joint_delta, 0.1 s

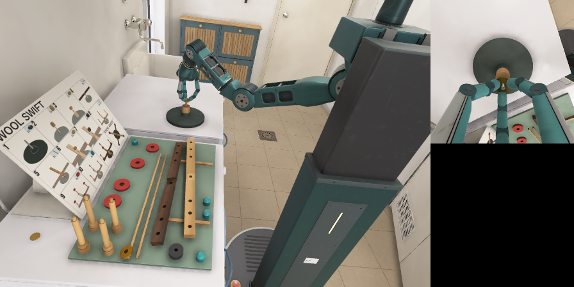R joints -62 58 66 -22 -90 -151, 397 515 111, 0 0 -100, -89 -45 0, 17, tips 0 -14 153, 16 9 153, -16 9 153. Torso joints 589. Base. Camera -648 422 621, 81 -5 -58, 2 -99 12

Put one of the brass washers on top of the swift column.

R497499501498499502485t500511494i485492492m515491491 B500500500
